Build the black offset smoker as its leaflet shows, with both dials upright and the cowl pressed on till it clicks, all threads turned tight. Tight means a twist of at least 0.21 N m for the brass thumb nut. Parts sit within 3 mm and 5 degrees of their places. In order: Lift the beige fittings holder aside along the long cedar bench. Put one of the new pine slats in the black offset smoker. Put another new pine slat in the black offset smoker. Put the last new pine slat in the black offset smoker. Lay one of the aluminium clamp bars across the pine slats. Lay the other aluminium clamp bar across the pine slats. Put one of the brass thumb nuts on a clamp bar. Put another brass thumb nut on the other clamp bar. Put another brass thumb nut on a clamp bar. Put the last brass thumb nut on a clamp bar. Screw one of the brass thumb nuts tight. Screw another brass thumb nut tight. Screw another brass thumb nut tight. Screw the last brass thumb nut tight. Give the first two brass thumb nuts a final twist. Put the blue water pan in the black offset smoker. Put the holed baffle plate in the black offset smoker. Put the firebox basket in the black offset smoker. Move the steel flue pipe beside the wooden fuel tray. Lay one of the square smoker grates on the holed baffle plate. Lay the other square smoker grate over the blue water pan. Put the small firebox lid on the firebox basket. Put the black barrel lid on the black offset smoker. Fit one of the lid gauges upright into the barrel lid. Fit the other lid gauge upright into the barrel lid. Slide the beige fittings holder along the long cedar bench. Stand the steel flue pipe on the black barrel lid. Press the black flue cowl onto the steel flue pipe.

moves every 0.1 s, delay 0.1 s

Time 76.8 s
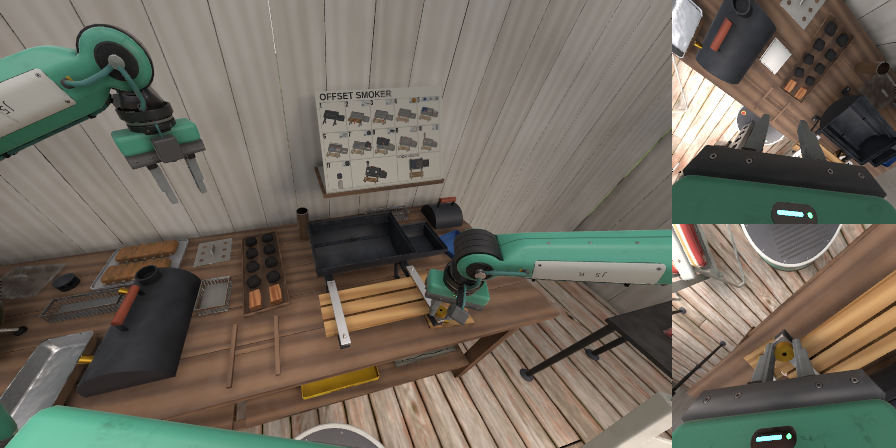C541 R563629317501600500405501530026e643544283 L425561343500600500572500569042e355535292 E506541

hold
R502502502
R503502502
R504502502
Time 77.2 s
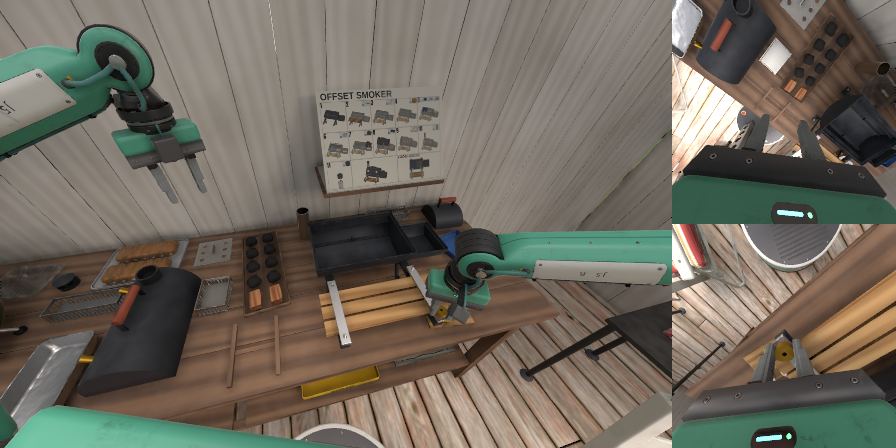C541 R563629317500600499405501530026e643544283 L425561343500600500572500569042e355535292 E506541

hold
R503503500
R502502499
R501502498
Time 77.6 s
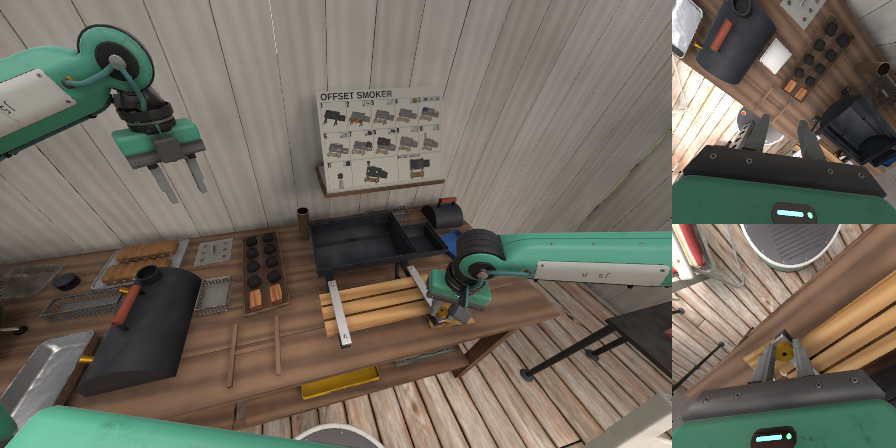C541 R564629317500600500405500530026e644544282 L425561343500600500572500569042e355535292 E506541

R500502497
R499503496
R499502496
hold
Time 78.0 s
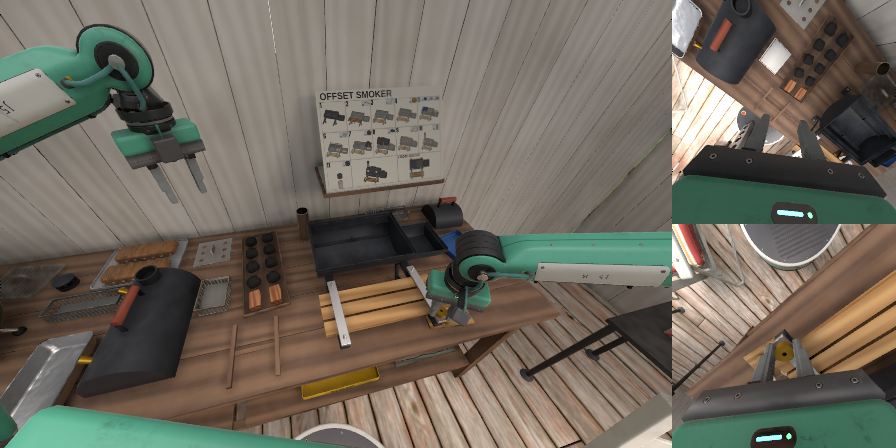C541 R563629316501600501405501530026e643544282 L425561343500600500572501569042e355535291 E506541

R499502497
R499502496
R499502495
R499503494
hold
R498502493
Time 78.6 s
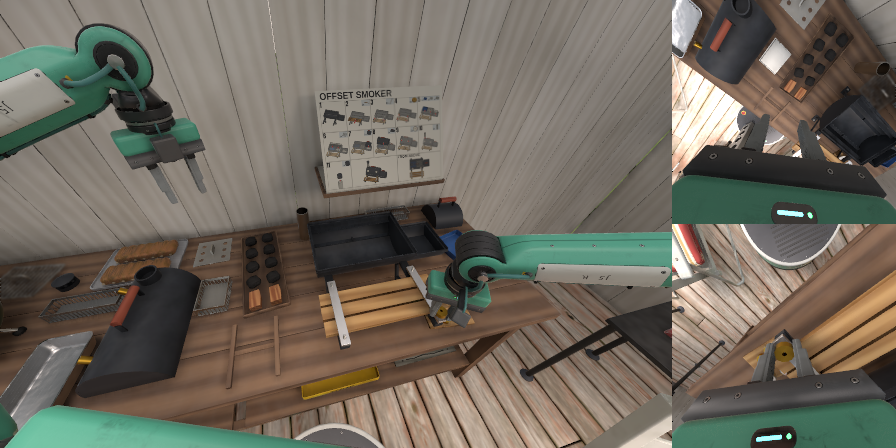C541 R563629316501600501405500530026e643544281 L425561343500600500572501569042e355535291 E506541

R497502492
R500499499500500500500
hold
hold
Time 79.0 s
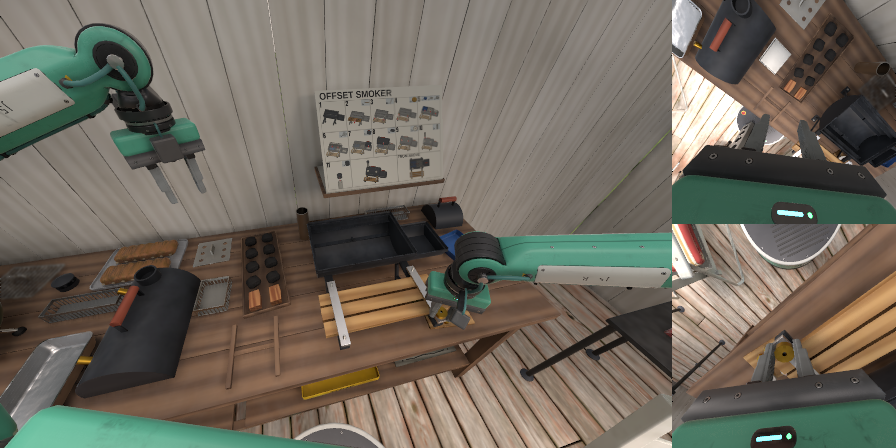C541 R563629315501600502405501530027e643544281 L425561343500600500572501569042e354535291 E506541

hold
R500498499
R500499499500500500510
hold
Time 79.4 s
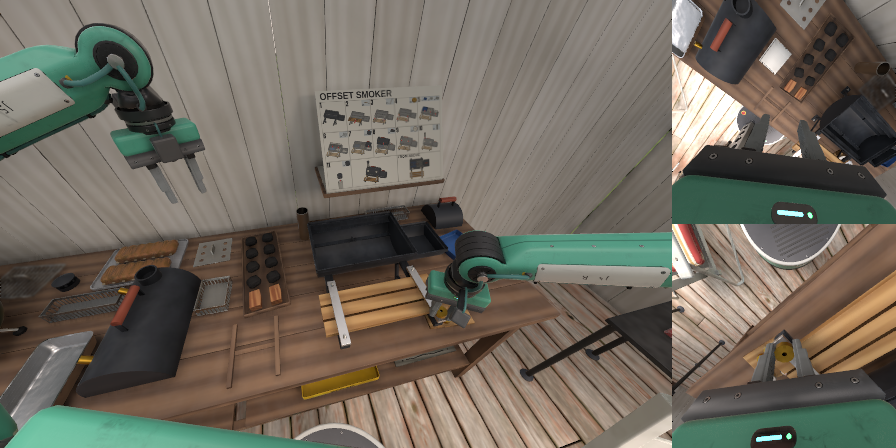C541 R563629316501600502405501530026e643544282 L425561343500600500572500569042e355535291 E506541

hold
hold
R501499499
R505492502500501500500
R512483507500503500500
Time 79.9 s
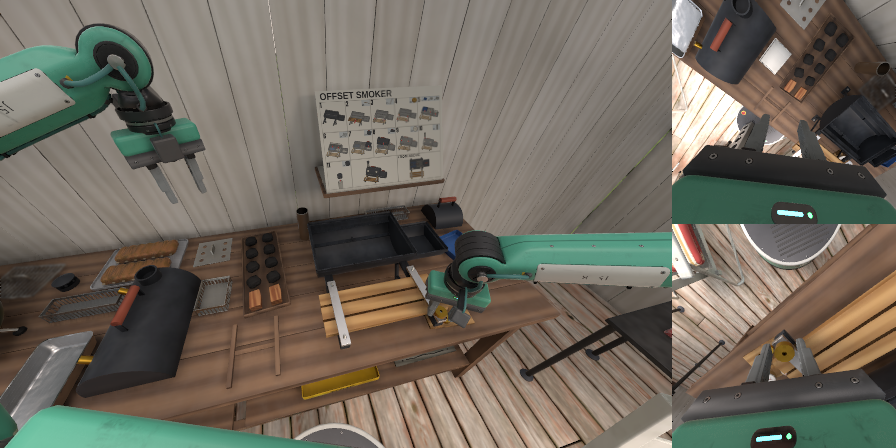C541 R563629316501600502405501530036e643544282 L425561343500600500572500569042e355535291 E506541

R525488515500507500500
R538501523500510500500
R543517526500512500500e511509484
R540528524500513500500e506511492
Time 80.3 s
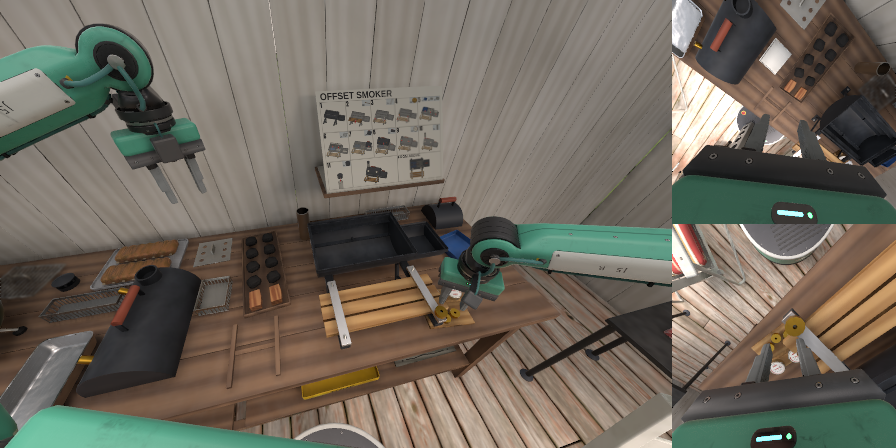C541 R573626323501600501408500539036e648544275 L425561343500600500572500569042e355535291 E506541

R532537520500513500500e502515499
R525544515500512500500e498518506
R518540511500510500500
R513531507500508500500
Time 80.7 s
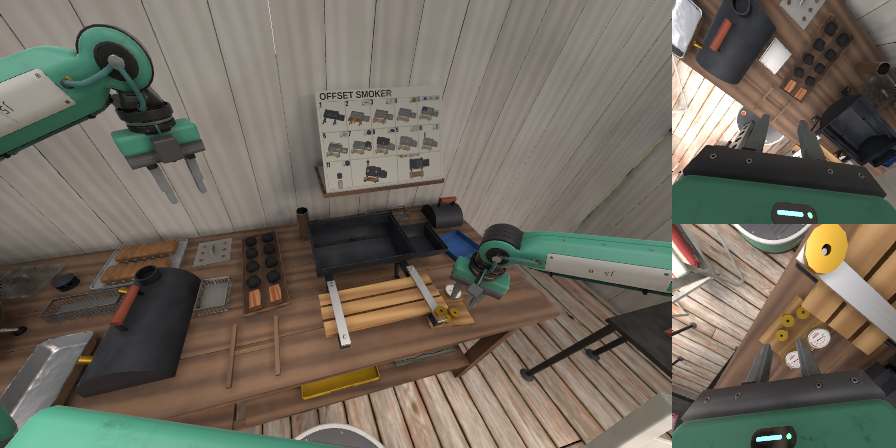C541 R587641331501600500417501555036e649551273 L425561343500600500572501569042e354535291 E506541

R507520503500505500500
R503507501
hold
hold
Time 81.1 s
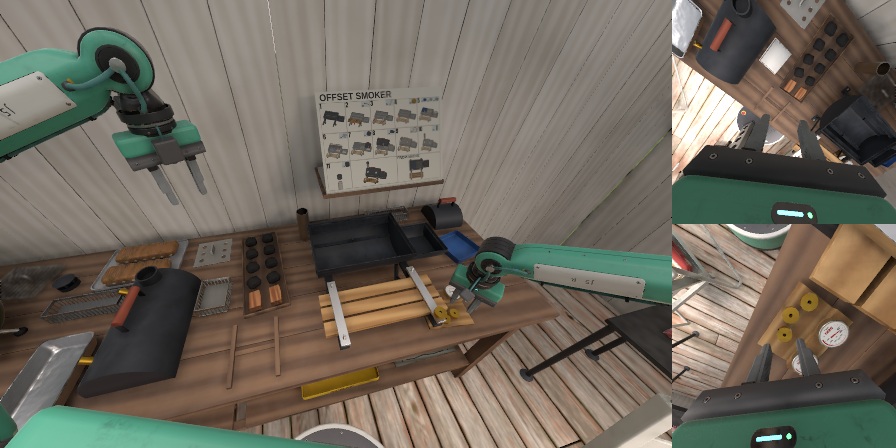C541 R591651334501600499421501562036e649555274 L425562343500600500572501569042e354535291 E506541

hold
hold
R498510498500499500500
R497521498500497500500
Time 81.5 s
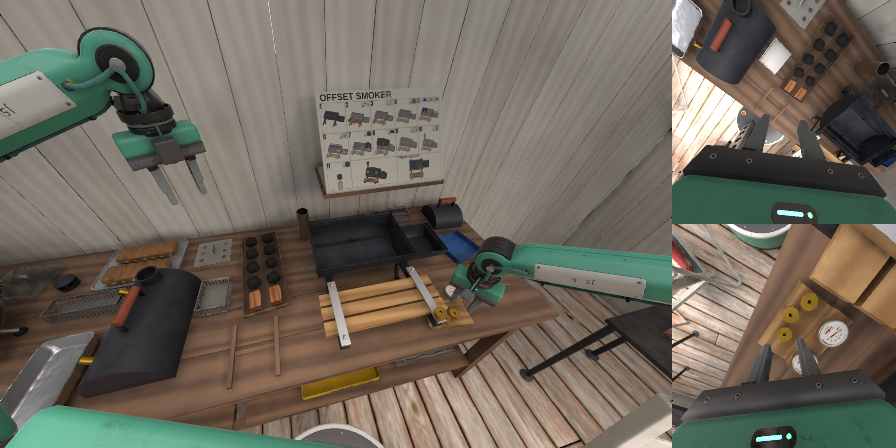C541 R591651334501600500421501562036e649555274 L425562343500600500572500569042e354535291 E506541

R498526498
R500525498
R500520498e496507507
R500513499500499500500e496503507
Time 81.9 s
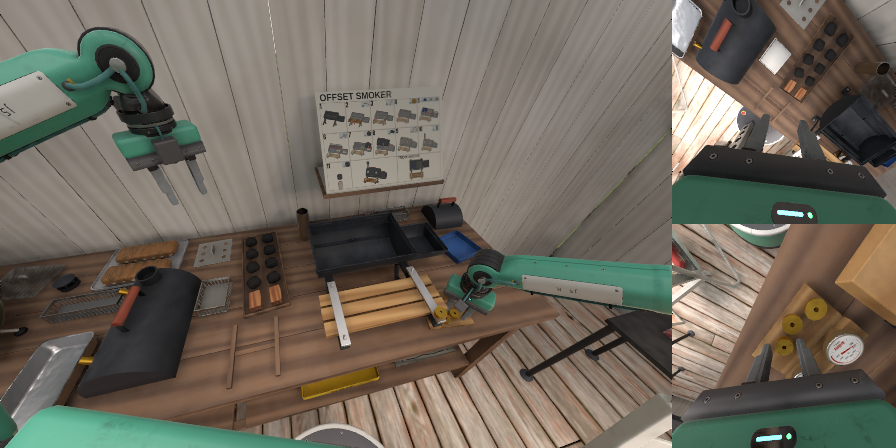C541 R591662333501600499420501560036e647560277 L425562343500600500572501569042e354535291 E506541

R500506499
hold
hold
R500499499501500500464
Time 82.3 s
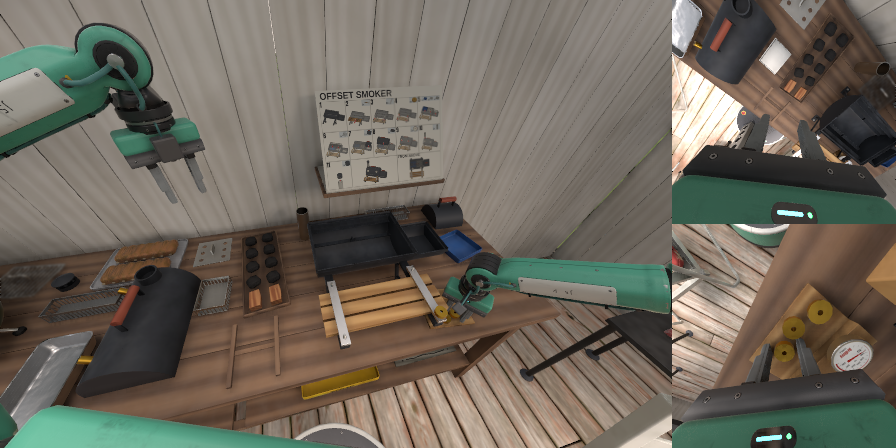C541 R591664333501600499419501559036e646560279 L425561343500600500572500569042e355535291 E506541

hold
hold
hold
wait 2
R499485499
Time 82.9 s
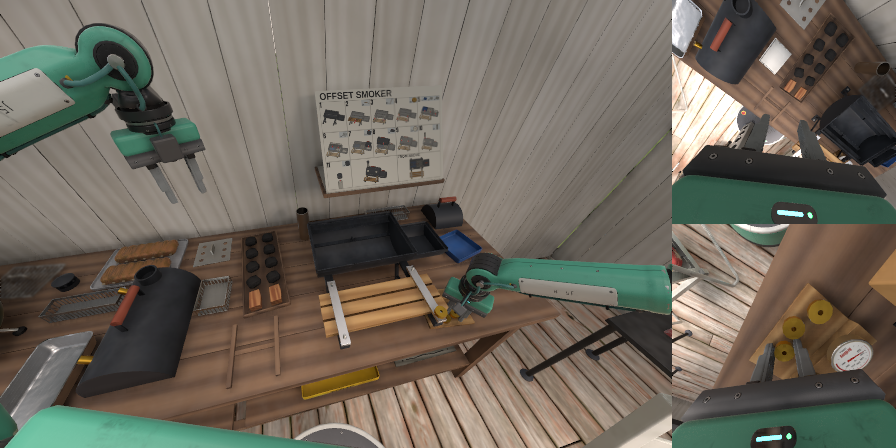C541 R591664333501600500419501559028e646560279 L425561343500600500572500569042e355535291 E506541

R496470498
R490458496
R483453493e501481497
R478451491e498478501
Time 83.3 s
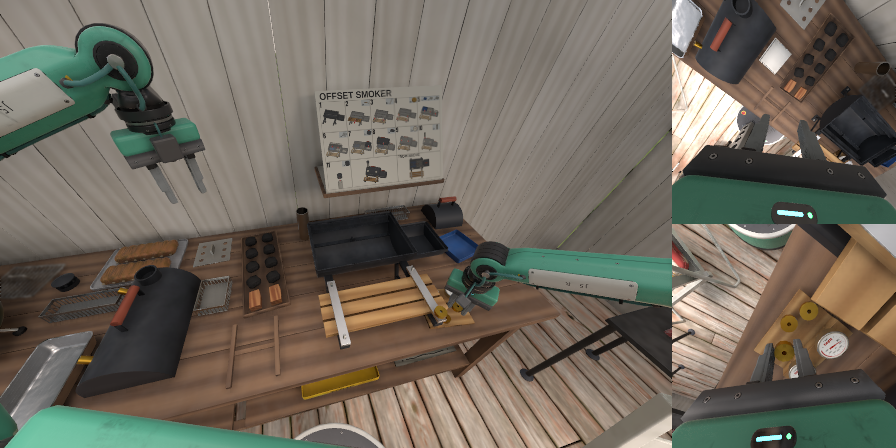C541 R586648332501600500419500559028e648553276 L425561343500600500572501569042e354535291 E506541

R476452491499500500500
R475453490
R475454490
R474454489500498500500
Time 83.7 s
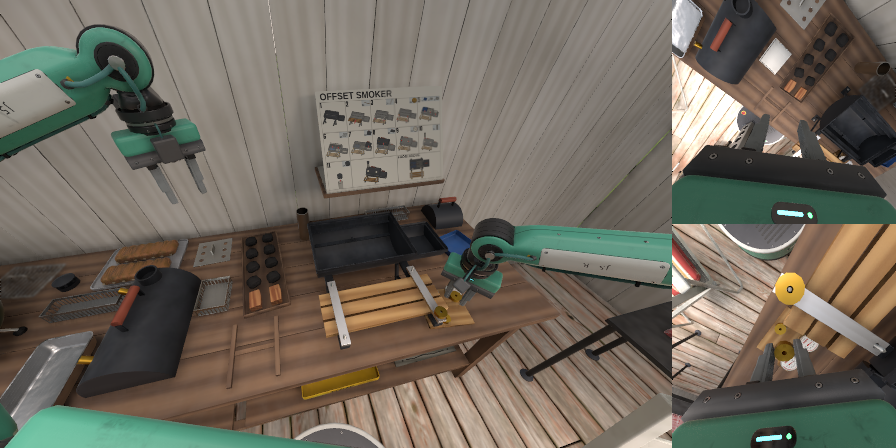C541 R577631328501600500419501559028e648547276 L425561343500600500572501569042e355535291 E506541

R472456489500496500500e491478509
R467461487500490500500e487478514
R461468485499483500500e481480521
R456477483499480500500e476484527
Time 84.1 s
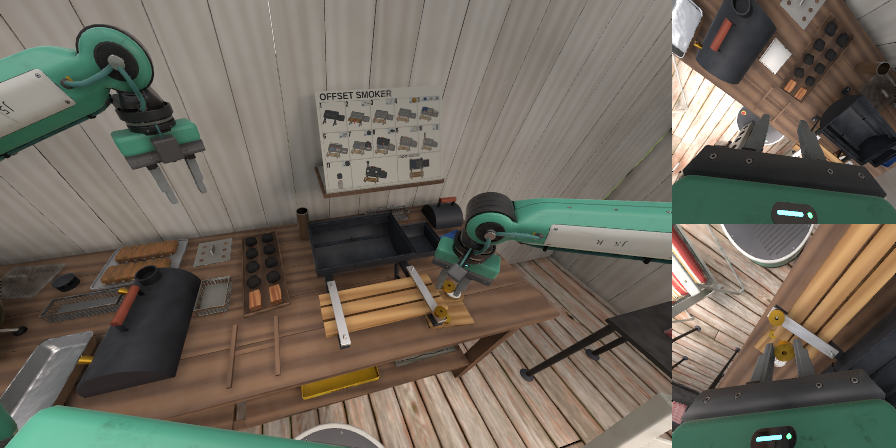C541 R564613324501600500413501550028e644538279 L425561343500600500572501569042e355535291 E506541

R453486482500480501500e472487530
R451493481500480501500
R450497480500480501500
R450499480500481501500
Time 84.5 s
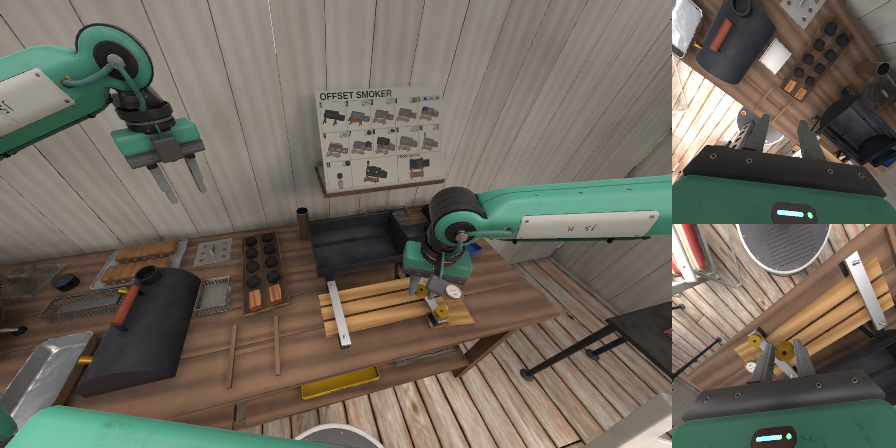C541 R544608317501600500402501522028e632532292 L425561343500600500572501569042e355535291 E506541

R450500480500481501500
R450501480500480500500e452495533
R451503480500481500500e450497531
R454509481500484501500e451503527
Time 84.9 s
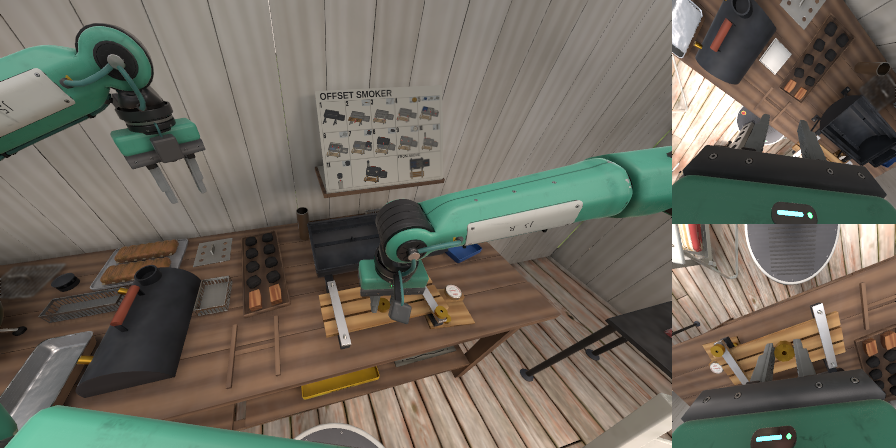C541 R522608309502600500400502492028e613530307 L425561343500600500572501569042e355535291 E506541

R459517483500488501500e455509524
R471520488500493501500
R483519492
R493512495
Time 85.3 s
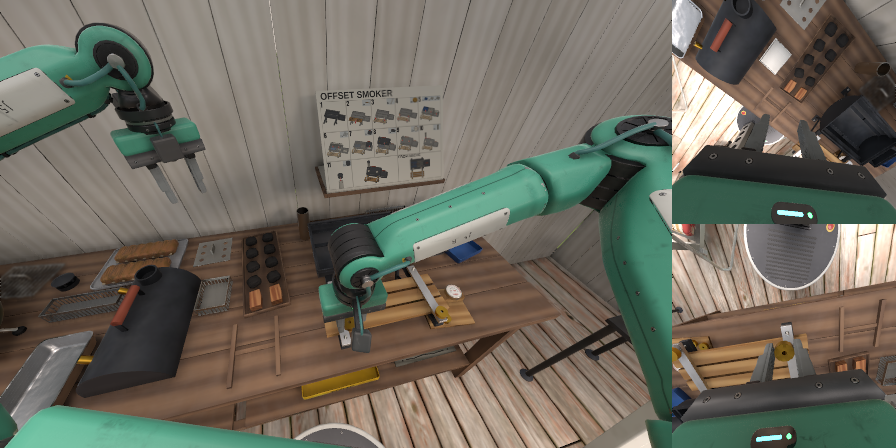C541 R506615303501600500403501477028e594532317 L425561343500600500572500569042e355535291 E506541

hold
hold
R501499499
R501501500
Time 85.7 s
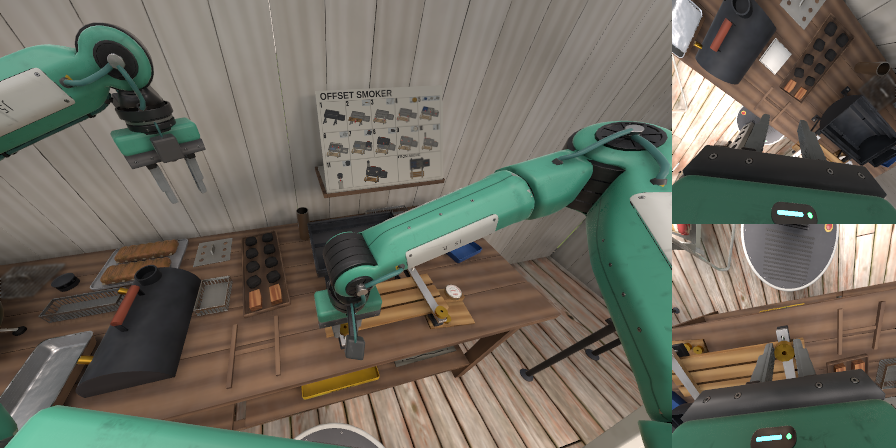C541 R505618303501600500403501478028e591534319 L425561343500600500572500569042e355535291 E506541

R501511502
R502520504500500499500
R502521503
R502516501
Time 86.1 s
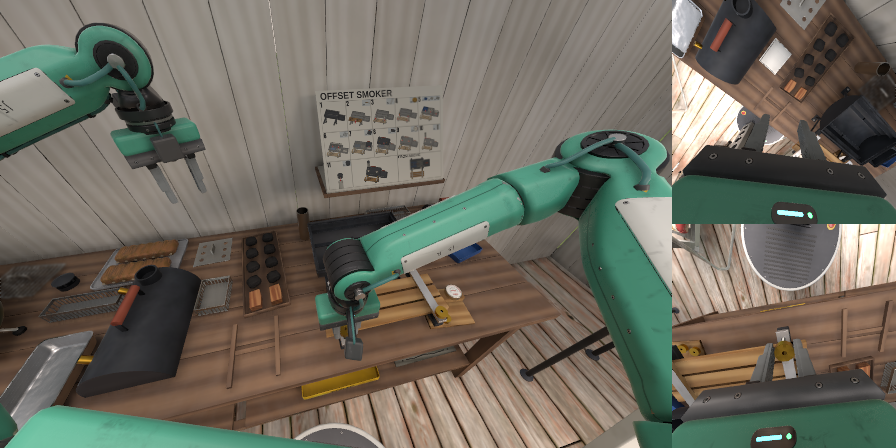C541 R505624304502600500403502478028e590537320 L425561343500600500572500569042e355535291 E506541

R501512499
R501508498
R501508498
hold
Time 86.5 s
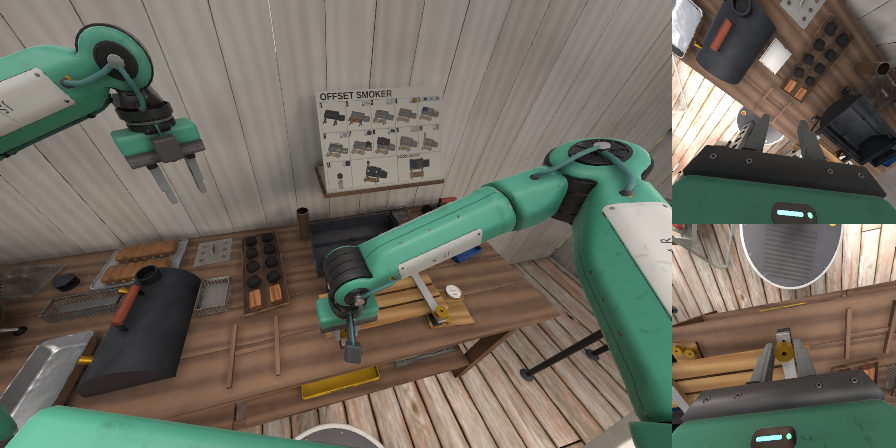C541 R505627305501600501403502478029e589540321 L425561343500600500572500569042e355535291 E506541

hold
hold
R501501497500500500500
R501498497
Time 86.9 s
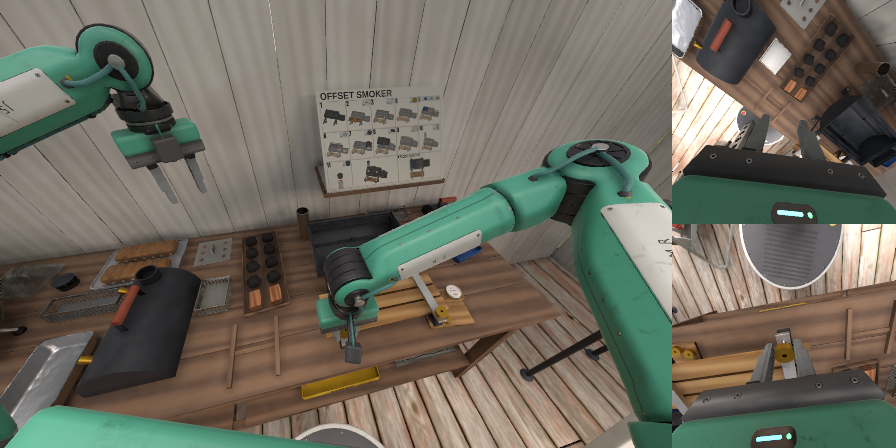C541 R506628305501600501403501478028e590541321 L425561343500600500572500569042e355535291 E506541

hold
hold
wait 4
R501498499
hold
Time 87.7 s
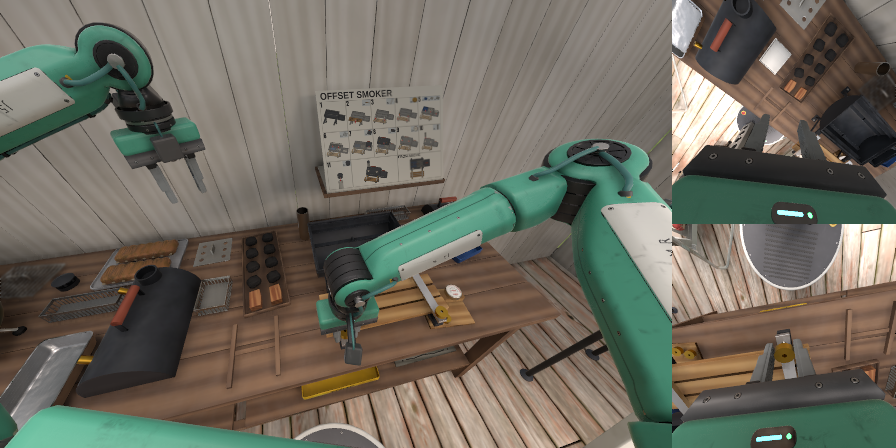C541 R506627304502600501403502478028e589541321 L425561343500600500572500569042e355535291 E506541

R501499499
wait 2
R501500499
R501501499
R501502499
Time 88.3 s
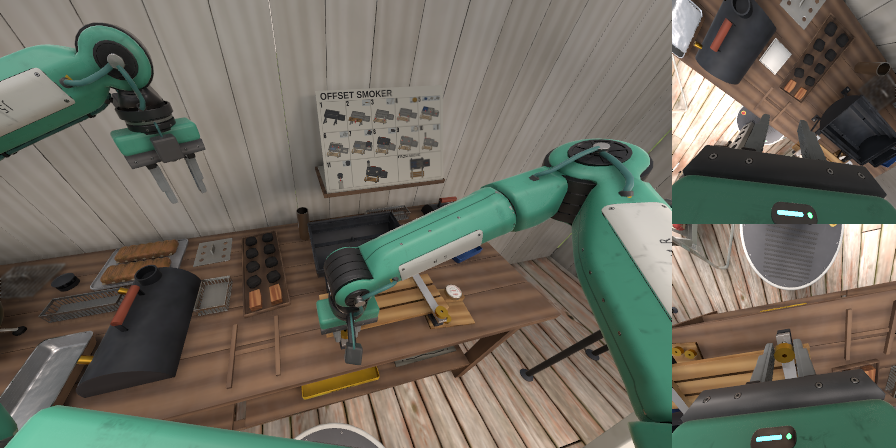C541 R506627304502600501403502478028e590540320 L425561343500600500572500569042e355535291 E506541

R501502499
R501503499
hold
hold
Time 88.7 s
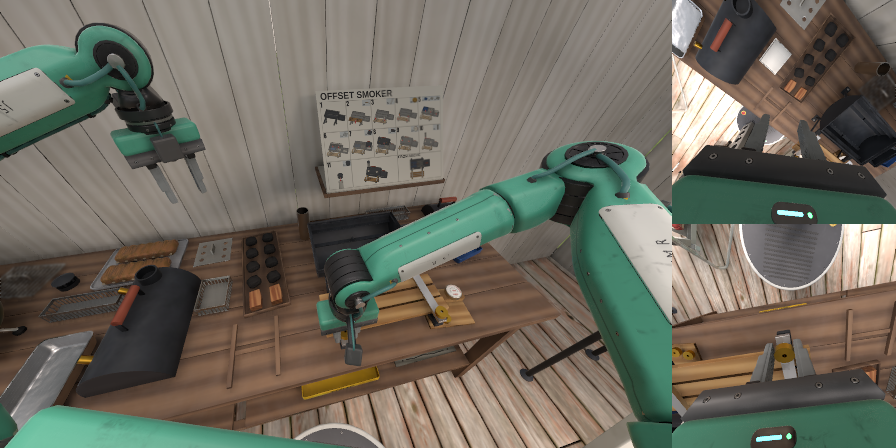C541 R506629304501600500403501478028e590541321 L425561343500600500572500569042e355535291 E506541

R501501499
R501502499
R501502500
R502502500
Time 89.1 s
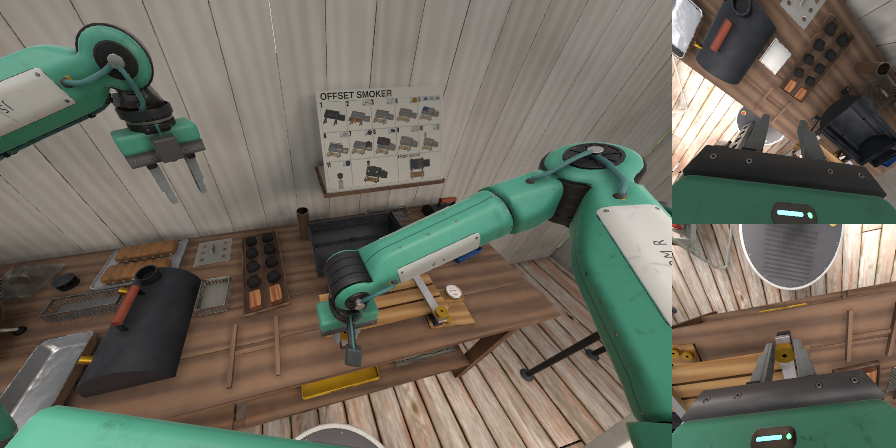C541 R506629304501600500403501478028e589542321 L425561343500600500572500569042e355535291 E506541

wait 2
R502502500
hold
R501503499
hold
R501502499
hold
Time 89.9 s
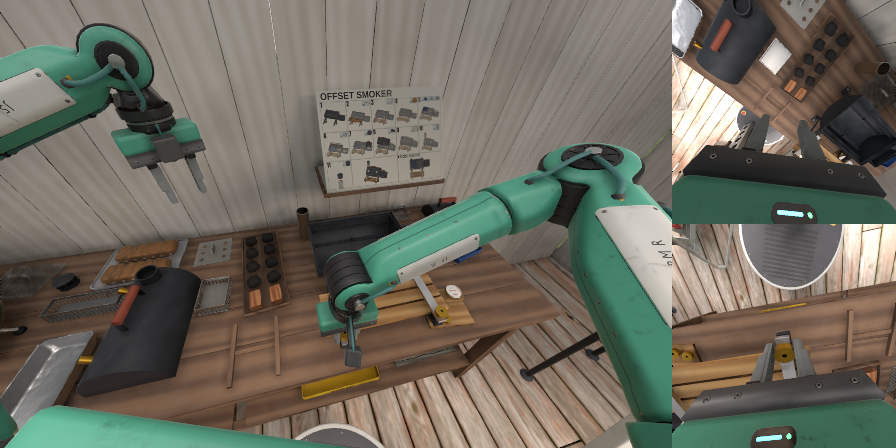C541 R505630304501600501403502478028e589542321 L425561343500600500572500569042e355535291 E506541

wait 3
R501502500
hold
hold
R501502499
hold
hold
R502502500
hold
R503502498
R502502498
hold
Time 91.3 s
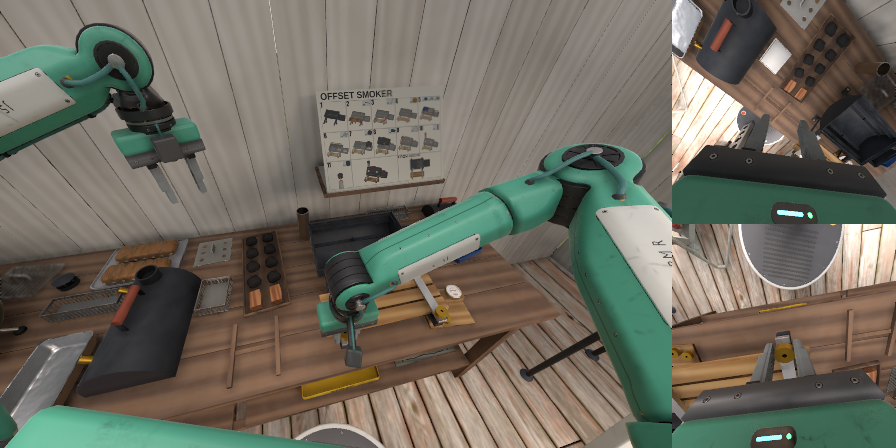C541 R506630304501600501403501478028e590542321 L425561343500600500572500569042e355535291 E506541

hold
R501502498
R500502498
hold
R500502499
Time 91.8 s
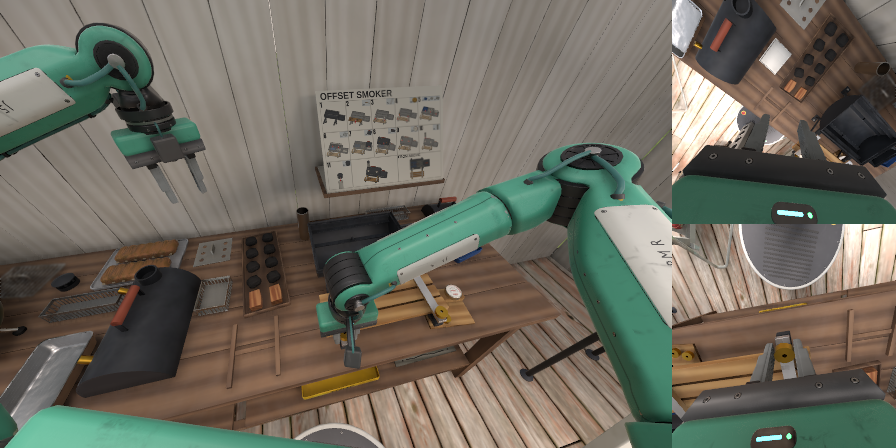C541 R505630304502600501403502478028e589542321 L425561343500600500572500569042e355535291 E506541

hold
R499502500
R500502501
hold
R501502502
hold
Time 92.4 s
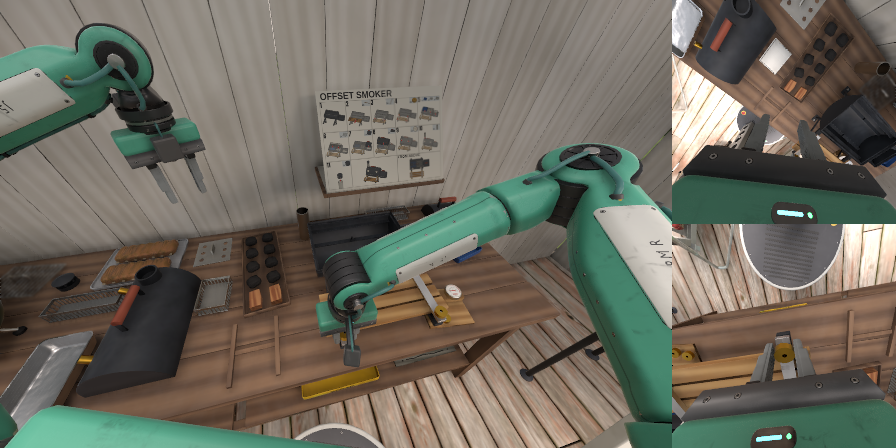C541 R505630304502600501403502478028e589542321 L425561343500600500572500569042e355535292 E506541

R502502502
R503502503
R504502502
hold
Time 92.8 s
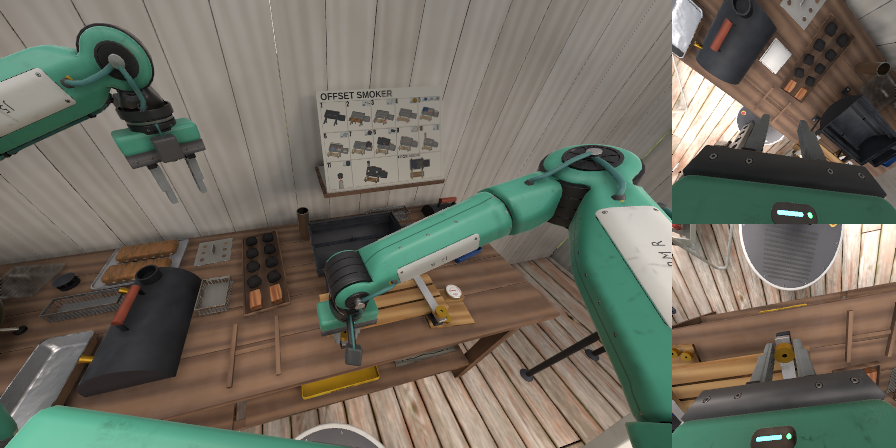C541 R506630305501600500403501477028e590543321 L425561343500600500572500569042e355535292 E506541

R504502501
R503502499
R502502498
R501502497
R501501499
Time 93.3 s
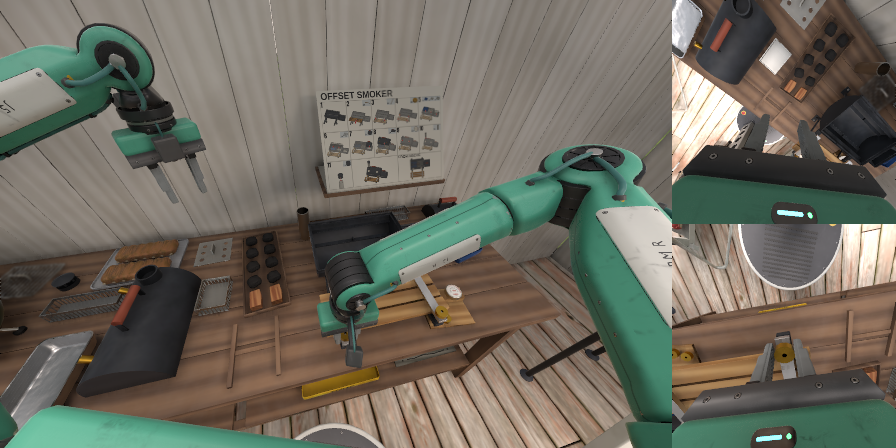C541 R506630304501600501403501478028e590543321 L426561343500600500572500569042e355535291 E506541

R502501500
hold
R501502499
R501503499
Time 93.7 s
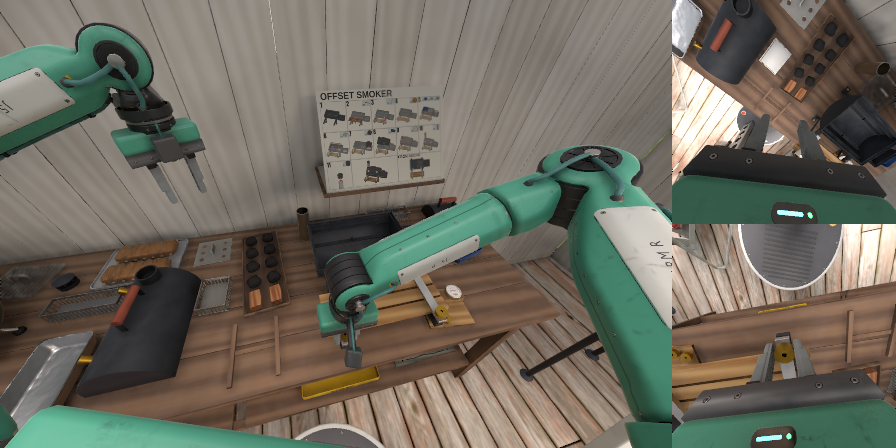C541 R506630304501600501403501478028e590543321 L425561343500600500572500569042e355535291 E506541

hold
R501503499500500500500
hold
hold
hold
R501502499
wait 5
R500502498
R500502499
R500502500500499501500
R501502500
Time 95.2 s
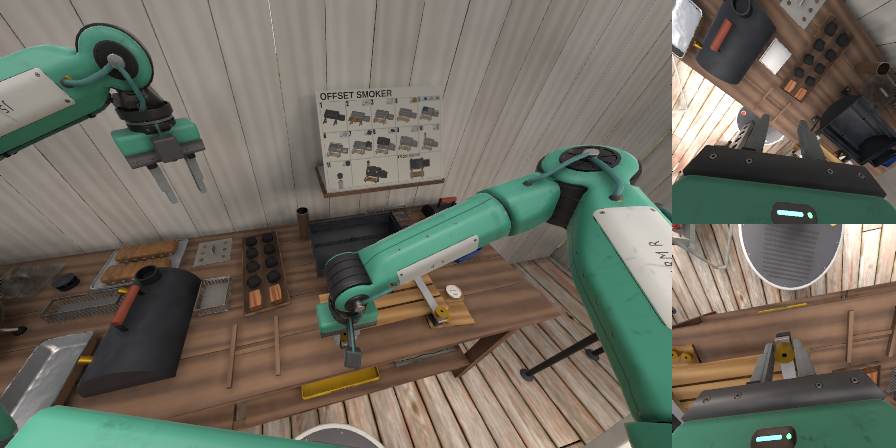C541 R505630304501600501403501478028e589543321 L425561343500600500572500569042e355535291 E506541

hold
hold
R502502499
hold
R502502498
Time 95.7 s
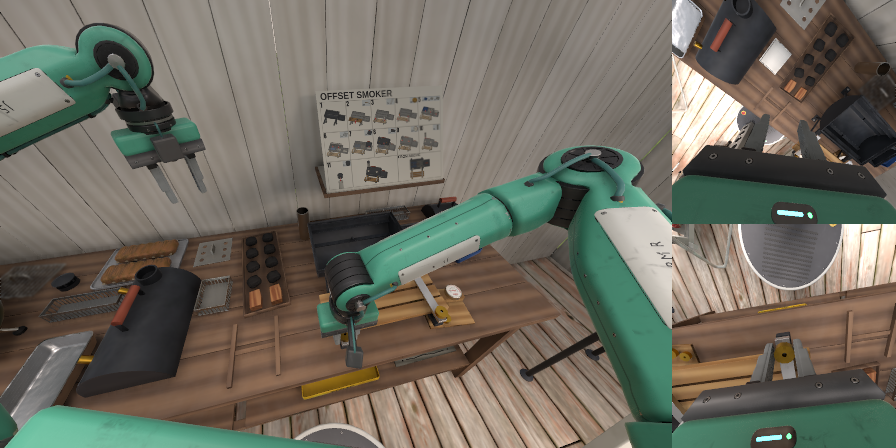C541 R506630304501600501403501477028e590543321 L425561343500600500572500569042e355535291 E506541

hold
R501502497
hold
R500502497
hold
R499502497
R498502497
R498502498
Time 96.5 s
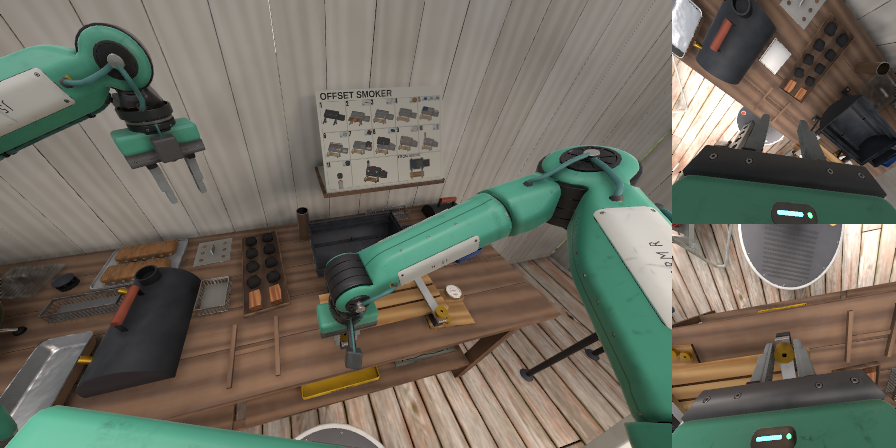C541 R505630304501600501403501477028e589543321 L425561343500600500572500569042e355535291 E506541

R498502499
hold
R498501500
R498502501
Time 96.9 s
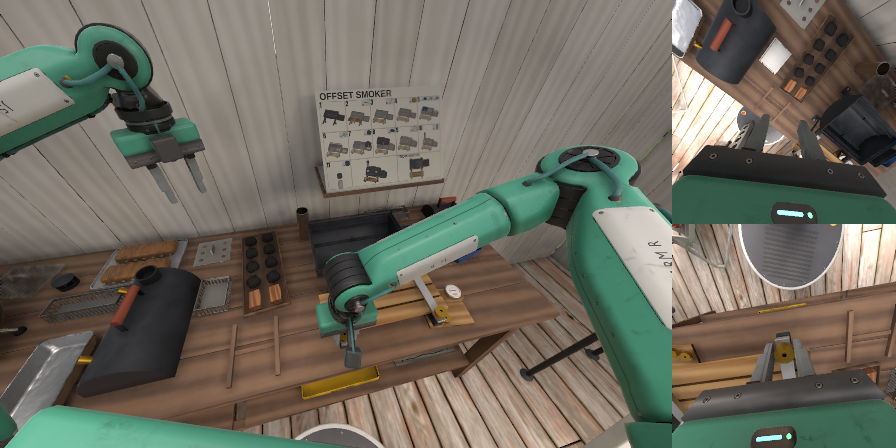C541 R505630304501600501403501477028e589543321 L425561343500600500572500569042e355535291 E506541

hold
R499502502
R500502502
hold
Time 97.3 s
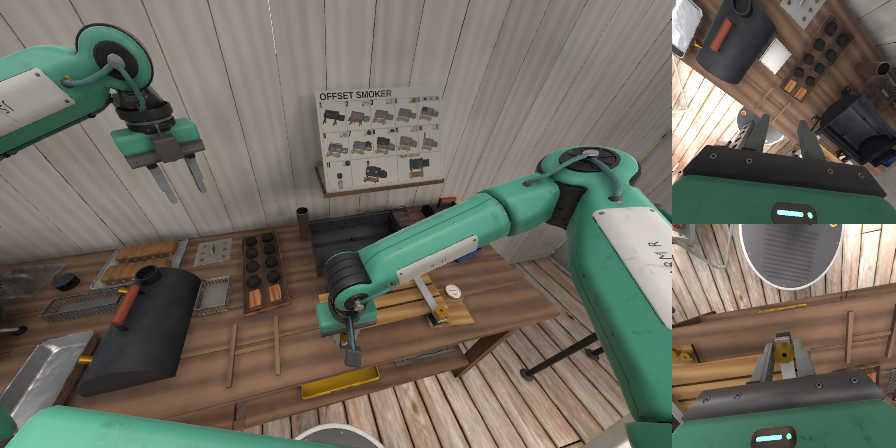C541 R505630304501600500403501477028e589543322 L425561343500600500572500569042e355535292 E506541

R501501502
R502502502
hold
R503502501
hold
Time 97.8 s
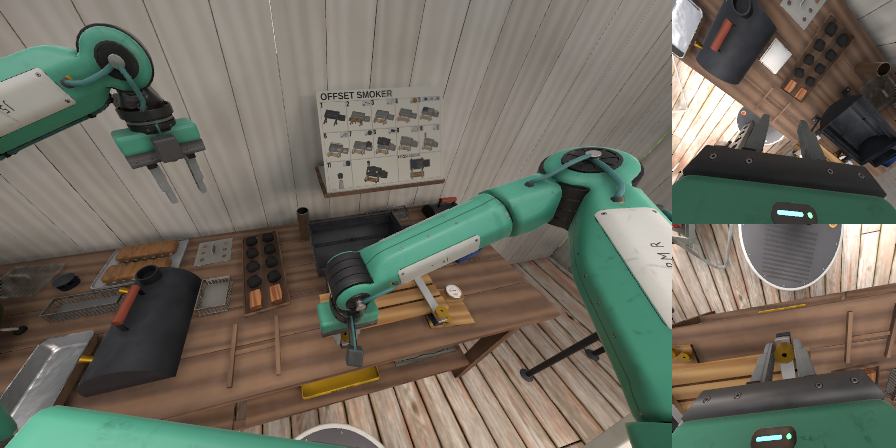C541 R506630304501600500403501477028e590543321 L425561343500600500572500569042e355535292 E506541

R504502500
R504502499
R504502498
R504502497
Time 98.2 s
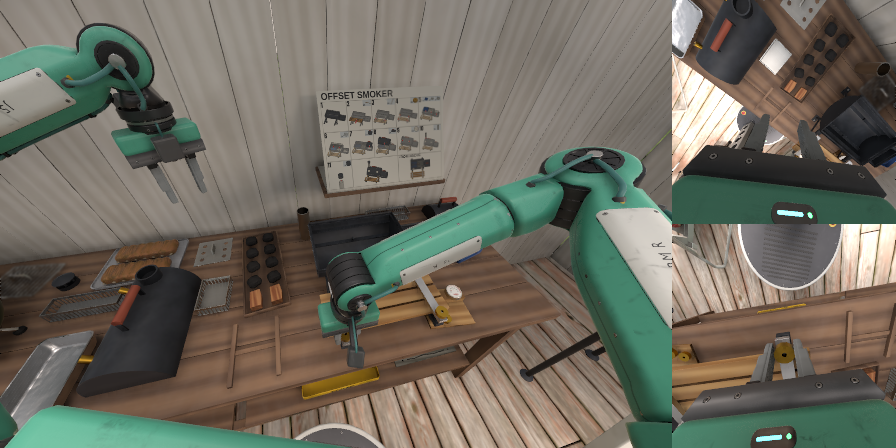C541 R506630304500600501403500477028e591543321 L426561343500600500572500569042e356535291 E506541

R504502496
R503502496
R503502495
R501499499500500500500
hold
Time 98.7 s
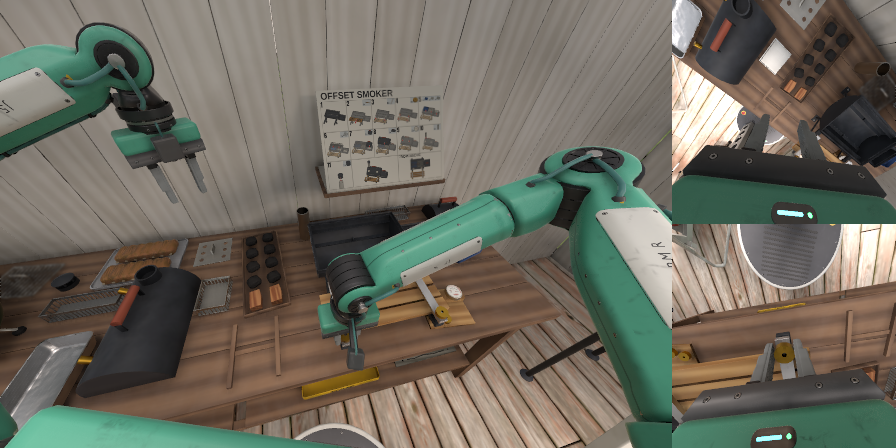C541 R506630304500600501403500477028e590543321 L426561343500600500572500569042e355535291 E506541

hold
hold
hold
R502499498500500500510
R502499498500500500508
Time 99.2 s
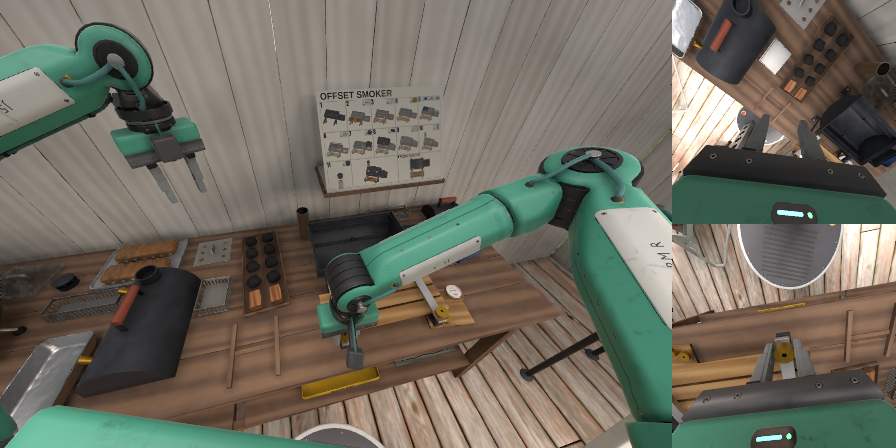C541 R505630304500600501403500477028e590543321 L425561343500600500572500569042e355535291 E506541

hold
hold
R501497499500501500500
R502486500500503500500
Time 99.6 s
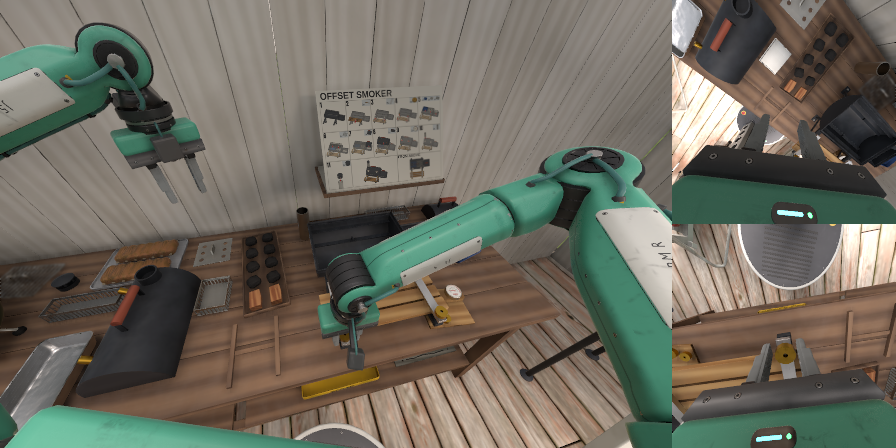C541 R506630304500600501403500477036e590543321 L425561343500600500572500569042e355535291 E506541

R508475502500507500500
R525476508500514500503
R540484513500519500500
R548492516500522500500e550493475
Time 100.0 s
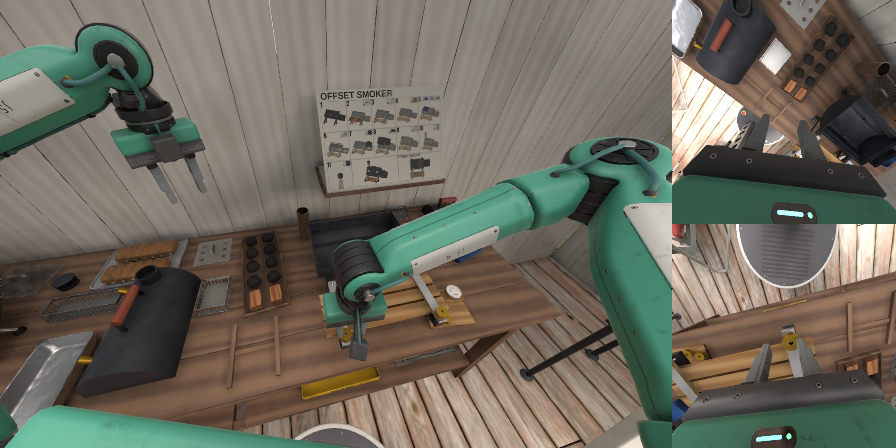C541 R511622305500600501401500488039e597539318 L425561343500600500572500569042e355535291 E506541

R550497517500523499500
R550499517500523499500
R549499517500523499500
R550499517500523499500
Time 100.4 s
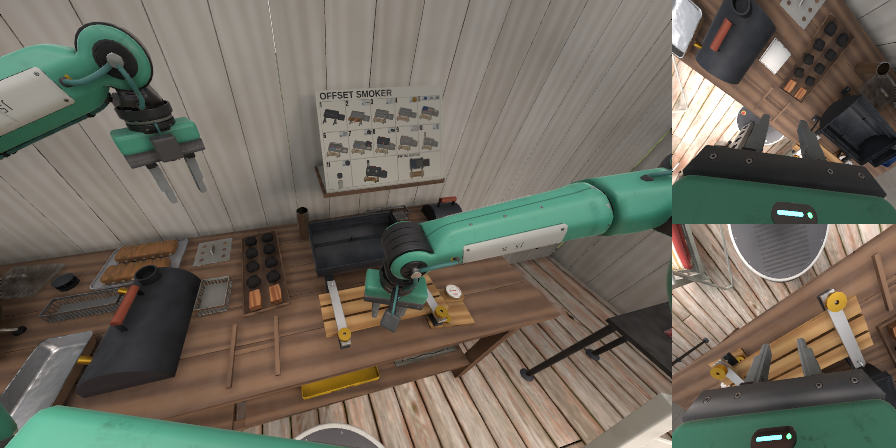C541 R531620313500600501402500521039e618537306 L425561343500600500572500569042e355535291 E506541

R550500517500522500500e537501466
R549500516500522500500e534502466
R549499517500523499500e529505468
R549500517500523499500e527507468
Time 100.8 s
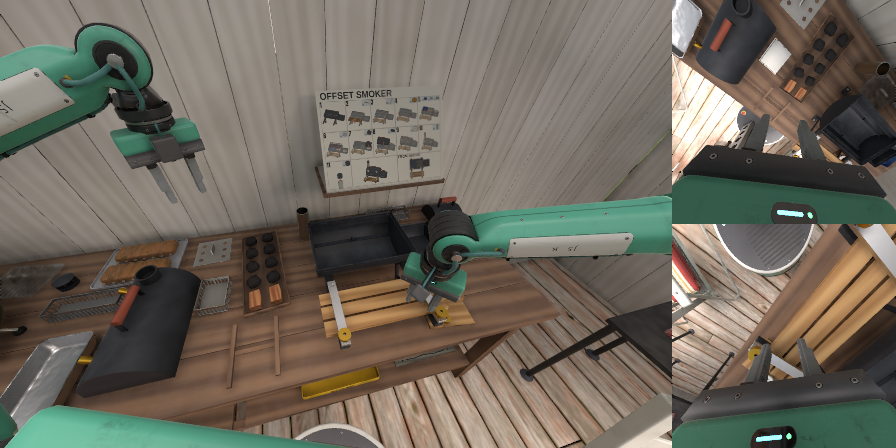C541 R552620320500600500415500553039e635538291 L425561343500600500572500569042e355535291 E506541

R549502517500523500500e525507468
R548508516500522500500
R543517515500522499500
R533530511500523499500
